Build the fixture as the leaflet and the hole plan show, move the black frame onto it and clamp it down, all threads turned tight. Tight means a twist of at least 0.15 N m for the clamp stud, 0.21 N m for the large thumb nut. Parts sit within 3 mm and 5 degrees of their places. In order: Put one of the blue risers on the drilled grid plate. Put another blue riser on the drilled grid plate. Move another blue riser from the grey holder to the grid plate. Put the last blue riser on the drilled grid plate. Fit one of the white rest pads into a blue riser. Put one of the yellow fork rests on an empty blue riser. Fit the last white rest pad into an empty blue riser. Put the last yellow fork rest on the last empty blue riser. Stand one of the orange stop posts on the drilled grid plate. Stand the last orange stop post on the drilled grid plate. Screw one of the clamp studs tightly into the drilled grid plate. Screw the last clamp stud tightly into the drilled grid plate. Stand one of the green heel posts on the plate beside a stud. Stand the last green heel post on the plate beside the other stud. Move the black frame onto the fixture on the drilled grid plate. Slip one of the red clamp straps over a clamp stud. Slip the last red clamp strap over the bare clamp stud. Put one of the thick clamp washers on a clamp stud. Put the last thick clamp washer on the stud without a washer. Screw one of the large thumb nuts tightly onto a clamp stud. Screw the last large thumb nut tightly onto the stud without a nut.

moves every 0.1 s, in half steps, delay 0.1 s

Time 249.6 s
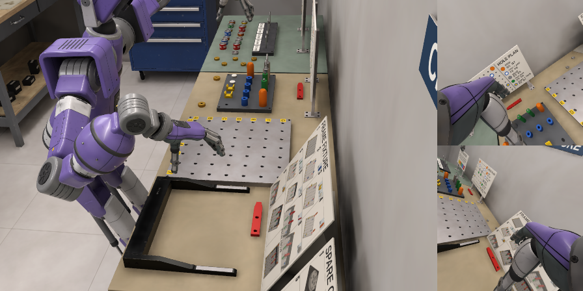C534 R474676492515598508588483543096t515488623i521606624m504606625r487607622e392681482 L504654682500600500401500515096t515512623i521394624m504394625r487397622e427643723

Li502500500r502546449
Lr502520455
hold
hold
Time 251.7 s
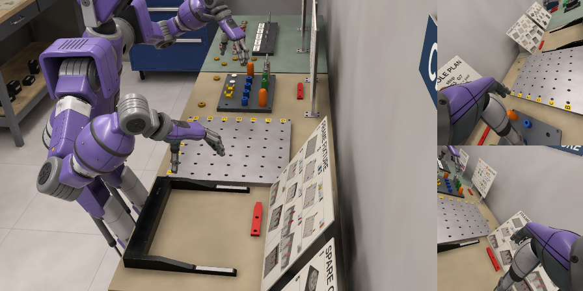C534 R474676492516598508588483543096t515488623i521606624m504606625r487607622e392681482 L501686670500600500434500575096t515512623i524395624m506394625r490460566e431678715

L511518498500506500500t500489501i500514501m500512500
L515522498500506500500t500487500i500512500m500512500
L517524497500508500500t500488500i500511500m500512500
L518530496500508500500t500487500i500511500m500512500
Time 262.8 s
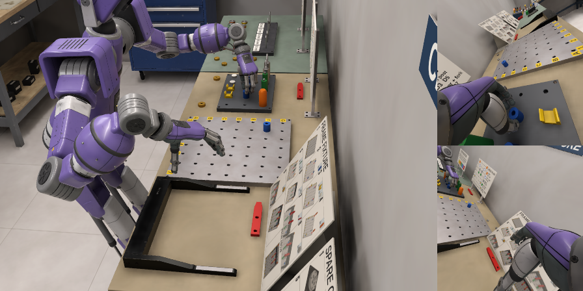C534 R474676492515598508588483543096t515488623i521606624m504606625r487607622e392681482 L513728683500600500463500593030t515476624i524431625m506432626r490460566e435687708

L500514500t500496500i500505500m500506500
Lt500496500i500506500m500506499
Lt500499500i499501500m500502499
Lt501494499i499503499m500503498r500500499
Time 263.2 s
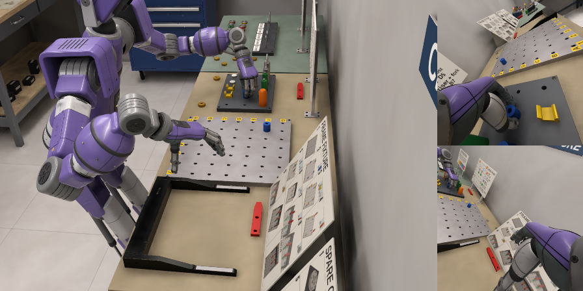C534 R474676492516598508588483543096t515488623i521606624m504606625r487607622e392681482 L513731683500600500463500593021t515473624i524436626m506437626r490460566e435688707

Lt501488497i499505498m500505498r500500497
L500502500t501485495i499507497m500507497
Lt501486496i499507498r500500497
L500498500t501486496i499508498m499508497r500500497
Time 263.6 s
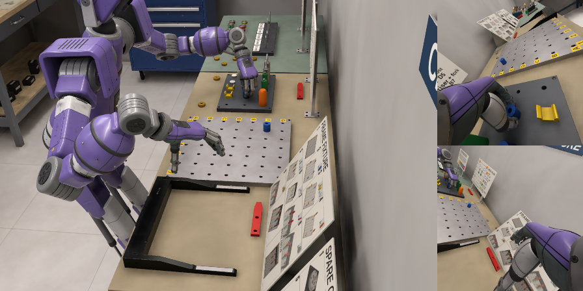C534 R474676492515598508588483543096t515488623i521606624m504606625r487607622e392681482 L513731683500600500463500593019t515471624i524437625m507438625r490459564e435688707

L500490500
L500480500r500500497
L500468500r500499497
L498460497500504500500
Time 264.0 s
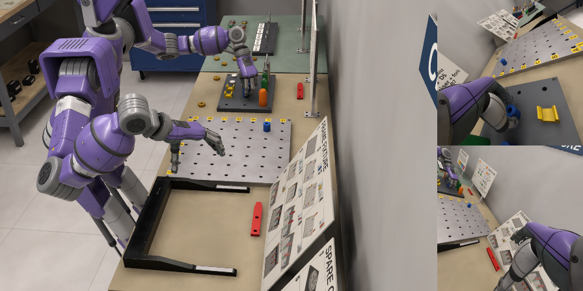C534 R474676492515598508588483543096t515488623i521606624m504606625r487607622e392681482 L513729683500600500463500593018t515471624i525437626m506439625r490459560e435688707

L492460491500510500500r500499497
L479470478500518500500
L459484452498528501500
L442498432499534503500m500506498r500499499
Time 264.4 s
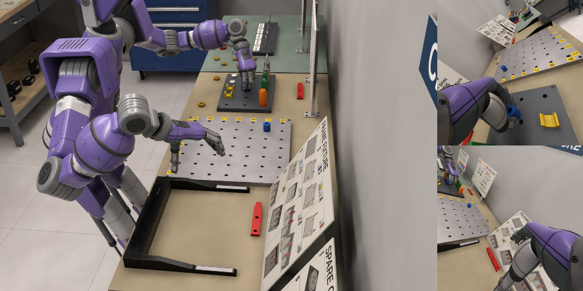C534 R474676492515598508588483543096t515488623i521606624m504606625r487607622e392681482 L511721680501600500470500595018t515471624i525437626m506439625r490458557e435685709

L436502426501534502500
L436502426500534500500
L437504428498534501500
L435504425498536501500
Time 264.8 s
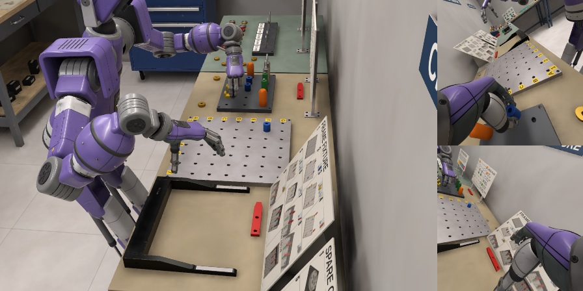C534 R474676492515598508588483543096t515488623i521606624m504606625r487607622e392681482 L498721665501600501495499600019t515471624i525437626m506439625r490457556e432687709

L438502425498536501500
L438502425498534501500
L437502428498534501500
L445508437498532501500
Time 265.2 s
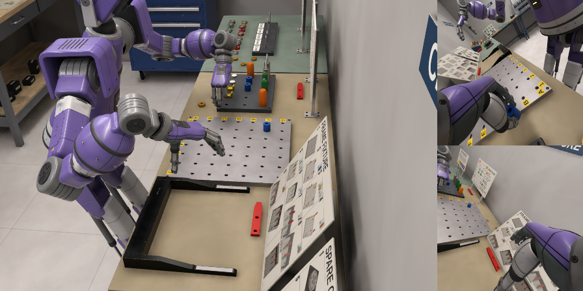C534 R474676492515599508588483543096t515488623i521606624m504606625r487607622e392681482 L484722649500600500522500598019t515471624i525437626m506439625r490457556e432690707

L470522462498522501500
L488526484500514500500i498509497
L496516498
L500504500500502500500
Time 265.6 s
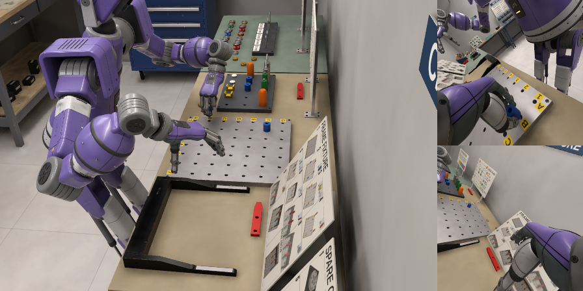C534 R474676492515599508588483543096t515488623i521606624m504606625r487607622e392681482 L476726640500600500539500592019t515471624i525437626m506439625r490457556e433694703

hold
hold
L499506498
L500512496
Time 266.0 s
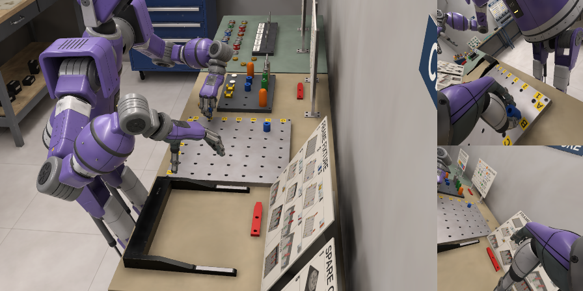C534 R474676492516598508588483543096t515488623i521606624m504606625r487607622e392681482 L476726640500600500540500592018t515471624i524437625m506439625r490457556e433694703

L501516497
L500518500
L500518500
L500516500
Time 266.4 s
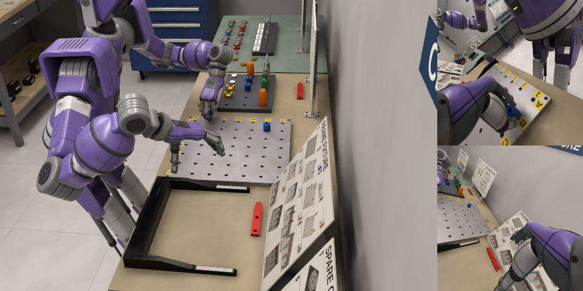C534 R474676492515598508588483543096t515488623i521606624m504606625r487607622e392681482 L476729639500600500540500592018t515471624i524437625m506439625r490457556e432695703

L500510500
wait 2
Lt501493498i499504499m500503499
Lt500499500i500500501m500501500
Lt500501500i500499500m500499500
Lt500501500i500498500m500498500
L500502500t500502500i500498499m500497500
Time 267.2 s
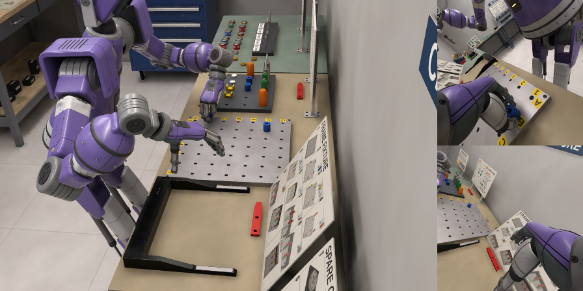C534 R474676492515598508588483543096t515488623i521606624m504606625r487607622e392681482 L476731639500600500540500592021t515473624i524436626m506439626r490457556e432696702

Lt500502500i500497500m500497500
Lt500508500i500491500m500489500r500501504
Lt500506500r500502506
Lm500493500r500502508
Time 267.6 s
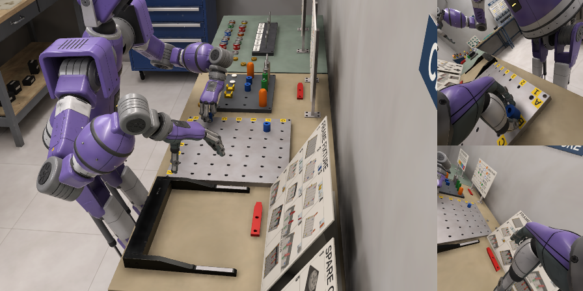C534 R474676492516598508588483543096t515488623i521606624m504606625r487607622e392681482 L476732639500600500540500592028t514476624i524432626m506434626r490458556e432696702

hold
Lt501500500i499500500r500500504
Lr500500502
hold
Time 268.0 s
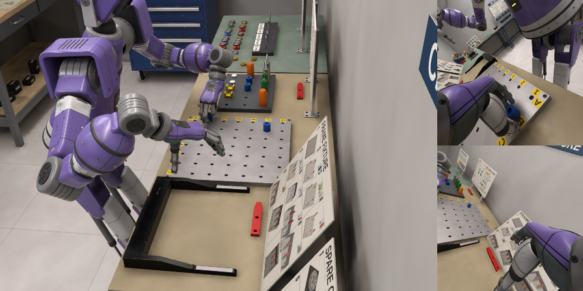C534 R474676492516598508588483543096t515488623i521606624m504606625r487607622e392681482 L476732639500600500540500592039t515480624i524426626m506427626r490459565e432696702

hold
L500490500
L500474500
L502462503500498500500
L506460510500492500500
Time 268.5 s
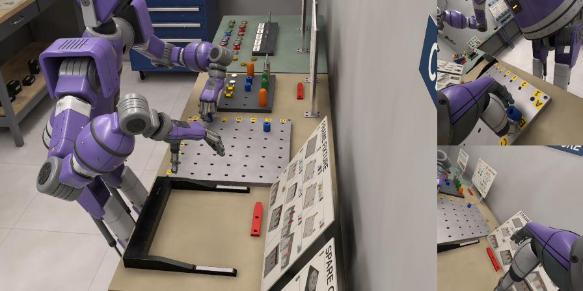C534 R474676492516598508588483543096t515488623i521606624m504606625r487607622e392681482 L476729639500600500540500592039t515480624i523427626m506427626r490460565e432695703

L521466530498484501500e498486513
L540482558500476500500e489482521
L552494581501472502500e487478524
L556498588501470502500
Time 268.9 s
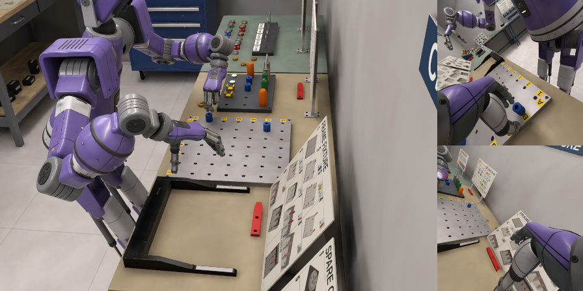C534 R474676492515598508588483543096t515488623i521606624m504606625r487607622e392681482 L481722646500600500529500596039t515480624i523427626m506427626r490460565e432691706

L558496587500468500500
L557496585500470500500
L557496585502470499500
L557498585502470499500
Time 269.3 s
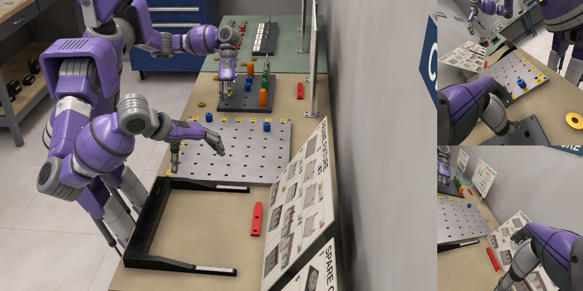C534 R474676492516598508588483543096t515488623i521606624m504606625r487607622e392681482 L493721665499600499507501600039t515480624i523427626m506427626r490460565e431687710

L557498585502470499500
L558496587502470499500
L557496585502470499500
L557496585502470499500
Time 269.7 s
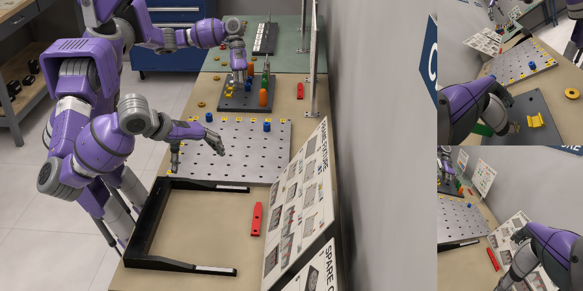C534 R474676492516598508588483543096t515488623i521606624m504606625r487607622e392681482 L505721683500600499484501599039t515480624i523427626m506427626r490460565e434683711

L546506568502474499500
L527522540502480499500
L512526516502488499500
hold
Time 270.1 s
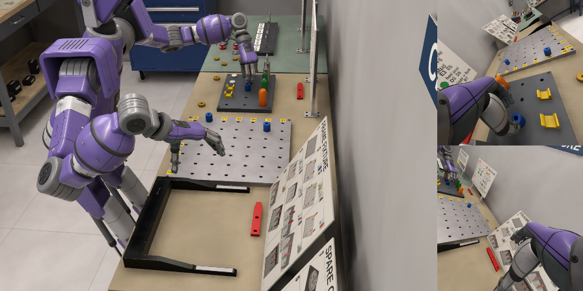C534 R474676492516598508588483543096t515488623i521606624m504606625r487607622e392681482 L515722698500600499465501594039t515480624i523427626m506427626r490460565e439681710

hold
hold
hold
L500514500t500495500i500505500m500505500
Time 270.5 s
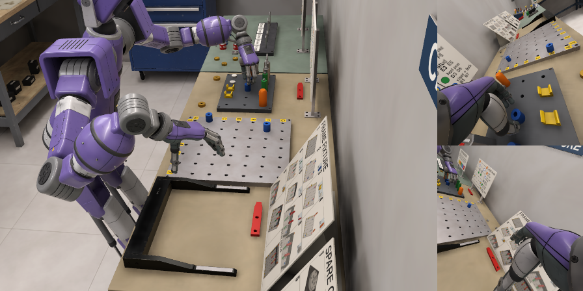C534 R474676492516598508588483543096t515488623i521606624m504606625r487607622e392681482 L515724698500600500463500593039t515480624i523427626m506427626r490460565e439682710

L499528498
L501536497i500506500m500505500
L500532500t500496500i500506500m500506500
L500518500t500497500i500506500m500505500
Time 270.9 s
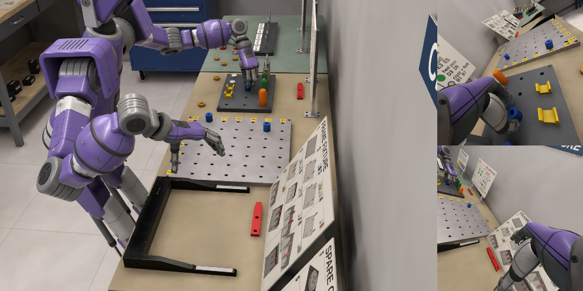C534 R474676492516598508588483543096t515488623i521606624m504606625r487607622e392681482 L515729698500600499463500593029t515476624i523432626m506431626r490460565e439684709

Lt500497500i500506500m500506500
Lt500496500m500506500
Lt500501500i500500499m500506499
Lt500497499i500503499m500502499
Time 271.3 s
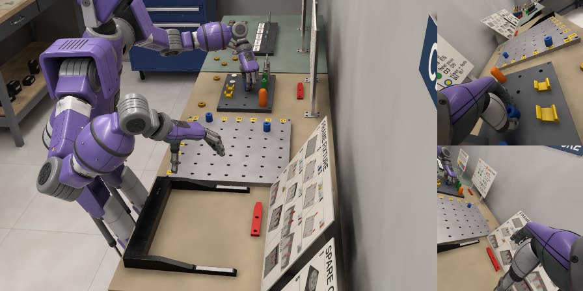C534 R474676492516598508588483543096t515488623i521606624m504606625r487607622e392681482 L515731698500600500463500593022t515473624i524437626m506437626r490460565e439684708

Lt500491497i499506498m500503497r500500498
Lt501489497m500503498r500500497
hold
L500494500t501491498r500500497
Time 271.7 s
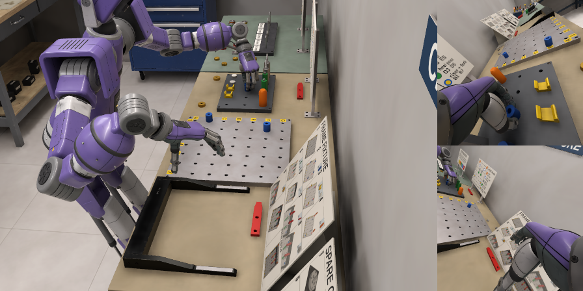C534 R474676492515598508588483543096t515488623i521606624m504606625r487607622e392681482 L515731698500600500463500593020t515472624i524437625m506438625r490460564e439684708

L500484500i499506498m500505498r500500497
L500470500
L499462498t501490498r500499497
L498460485
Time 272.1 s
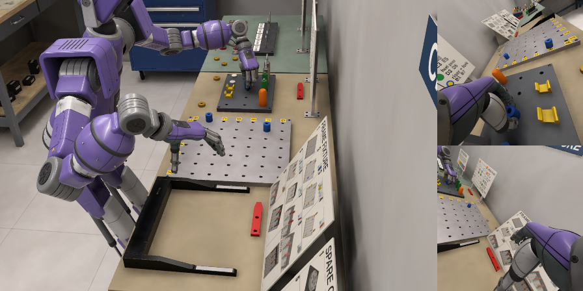C534 R474676492515598508588483543096t515488623i521606624m504606625r487607622e392681482 L515728698500600500463500593020t515472624i524438625m506438625r490460560e438683709

L492464465500498500500t501489498i499506499r500499497
L487480433500494500500
L481494408500494500500r500499498
L478500396498494501500t501488497i499507498m500505498
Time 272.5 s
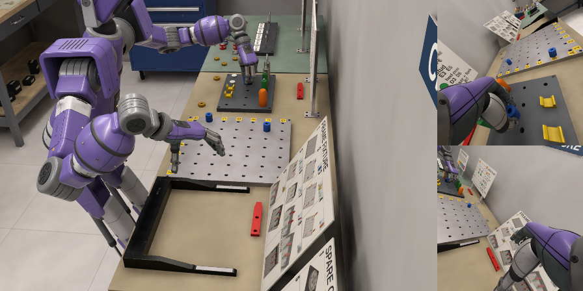C534 R474676492515598508588483543096t515488623i521606624m504606625r487607622e392681482 L514721690500600500461500592020t515472624i524438626m506438625r490458557e436683710

L480500395498494501500t502486496i499508497m500506498r500499499
L481502392
L481502392499496498500
L484500393499494498500
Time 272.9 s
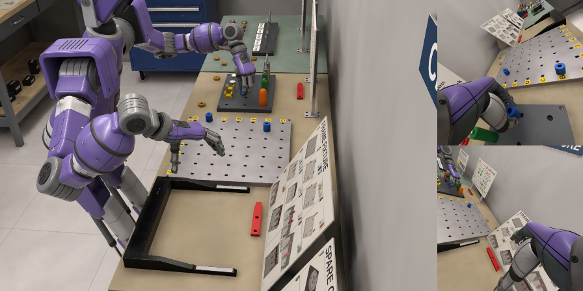C534 R474676492515599508588483543096t515488623i521606624m504606625r487607622e392681482 L509721667500600500458499591019t515472624i524438625m506438625r490457556e433688708

L485500392498494501500
L491502393498494501500
L495502393499494498500
L501500394499494498500e538536439
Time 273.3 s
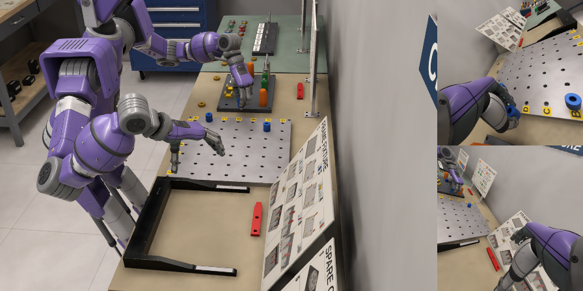C534 R474676492515599508588483543096t515488623i521606624m504606625r487607622e392681482 L507721643500600500454499589019t515472624i524438625m506438625r490457556e437694701

L503500395498494501500e542534430
L509500392498496501500e543528424
L512500394499496498500e544522422
L516500396499494498500
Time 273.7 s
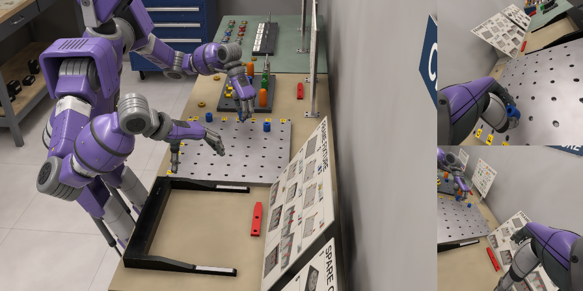C534 R474676492515599507588483543096t515488623i521606624m504606625r487607622e392681482 L508722620499600500450500587019t515472624i524438625m506438625r490457556e447701686

L520502394500494500500
L523500397500494500500
L524500394499494498500
L524500394499494498500
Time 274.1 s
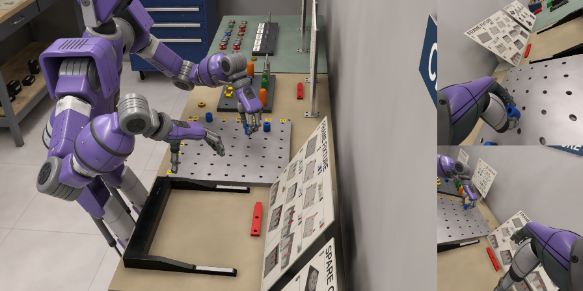C534 R474676492515599508588483543096t515488623i521606624m504606625r487607622e392681482 L512722597499600500446499584019t515472624i524438625m506438625r490457556e456704668

L525500395499494498500
L524500398499494498500e535474427
L523504404e532470434
L518518430499496498500e515484448
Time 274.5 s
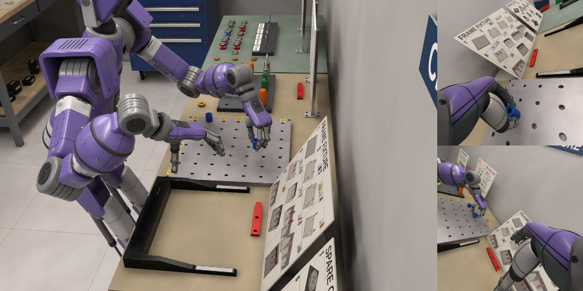C534 R474676492515599508588483543096t515488623i521606624m504606625r487607622e392681482 L517722574499600500443499582019t515472624i524438625m506438625r490457556e464700650

L510530459
L503520486
L501508497
L501502502
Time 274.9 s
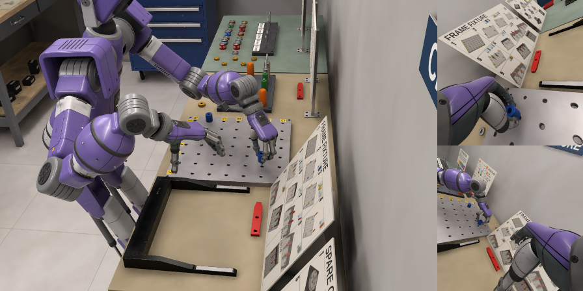C534 R474676492515599508588483543096t515488623i521606624m504606625r487607622e392681482 L520726563500600500441500581019t516472624i524438625m506438625r490457556e466698642

L501500502500498500500
L500500500
hold
hold
